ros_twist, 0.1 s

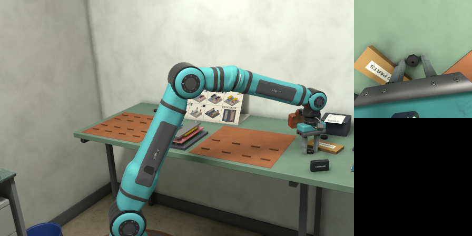R 432 -720 14, 0 0 -100, -49 87 0, 42. Base. Camera -1101 -532 683, 92 23 -32, 22 -97 -7

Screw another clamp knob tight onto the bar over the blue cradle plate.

twist: {linear: {x: 0.001, y: 0.000, z: -0.003}, angular: {x: 0.00, y: 0.00, z: 0.00}}
gripper: {position: 0.025}
cmd_vel: {linear: {x: 0.000, y: 0.000}, angular: {z: 0.00}}
